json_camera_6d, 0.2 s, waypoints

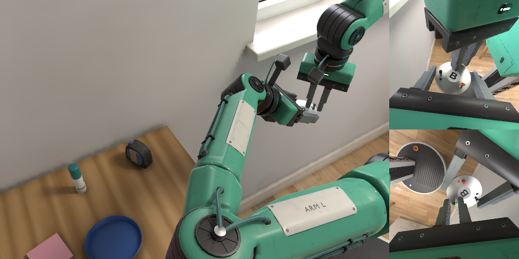R 290 -62 877, -1 69 73, -91 -31 28, 17. L 260 -53 881, 77 8 63, 44 65 -62, 74. Camera 1645, 0 -69 -73
{"right": {"position": [0.290, -0.062, 0.877], "rotation": [-0.414, 0.658, -0.629, -0.910, -0.307, 0.278], "gripper": 0.017}, "left": {"position": [0.260, -0.053, 0.881], "rotation": [0.459, -0.758, -0.463, 0.445, 0.647, -0.619], "gripper": 0.074}}

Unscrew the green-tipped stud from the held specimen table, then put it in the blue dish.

{"right": {"position": [0.290, -0.062, 0.876], "rotation": [-0.411, 0.660, -0.629, -0.912, -0.305, 0.275], "gripper": 0.000}, "left": {"position": [0.260, -0.053, 0.881], "rotation": [0.456, -0.760, -0.463, 0.444, 0.645, -0.622], "gripper": 0.064}}
